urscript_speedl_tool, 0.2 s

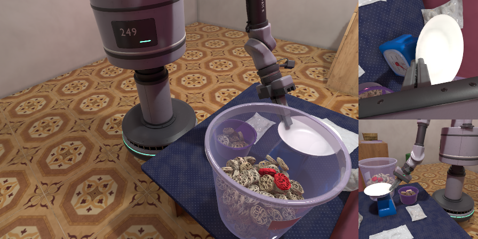R 318 483 527, 31 78 -54, 41 -62 -67, 2. Camera 654, -5 65 76, 100 7 0

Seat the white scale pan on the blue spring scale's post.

speedl(in_tool([0.000, 0.000, 0.000, 0.00, 0.00, 0.00]), a=5)
rq_move(255)
